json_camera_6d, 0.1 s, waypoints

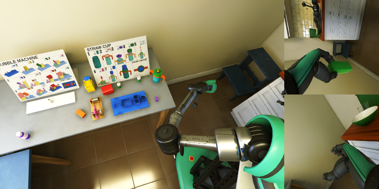R 863 14 961, -71 -49 51, 68 -65 33, 81, tips 15 -1 124, 21 95 125, 4 95 125, -13 95 122, -27 93 108. L 402 -55 992, 11 -28 95, -99 -15 7, 33, tips 15 -23 124, 23 -71 125, 6 -71 125, -10 -43 56, -22 -42 51. Base. Camera 1849, 0 -44 -90
{"right": {"position": [0.863, 0.014, 0.961], "rotation": [-0.172, -0.582, -0.795, 0.685, -0.651, 0.328], "gripper": 0.081, "thumb": [0.015, -0.001, 0.124], "index": [0.021, 0.095, 0.125], "middle": [0.004, 0.095, 0.125], "ring": [-0.013, 0.095, 0.122], "little": [-0.027, 0.093, 0.108]}, "left": {"position": [0.402, -0.055, 0.992], "rotation": [-0.127, 0.949, 0.290, -0.986, -0.152, 0.065], "gripper": 0.033, "thumb": [0.015, -0.023, 0.124], "index": [0.023, -0.071, 0.125], "middle": [0.006, -0.071, 0.125], "ring": [-0.010, -0.043, 0.056], "little": [-0.022, -0.042, 0.051]}, "base": [0.000, 0.000, 0.000]}

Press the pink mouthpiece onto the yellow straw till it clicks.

{"right": {"position": [0.863, 0.013, 0.960], "rotation": [-0.173, -0.584, -0.793, 0.686, -0.649, 0.329], "gripper": 0.081, "thumb": [0.015, -0.001, 0.124], "index": [0.021, 0.095, 0.125], "middle": [0.004, 0.095, 0.125], "ring": [-0.013, 0.096, 0.122], "little": [-0.028, 0.096, 0.107]}, "left": {"position": [0.396, -0.090, 0.930], "rotation": [-0.259, 0.913, 0.315, -0.935, -0.318, 0.155], "gripper": 0.019, "thumb": [0.017, -0.054, 0.113], "index": [0.021, -0.055, 0.121], "middle": [0.005, -0.058, 0.121], "ring": [-0.010, -0.043, 0.056], "little": [-0.021, -0.041, 0.051]}, "base": [0.000, 0.000, 0.000]}
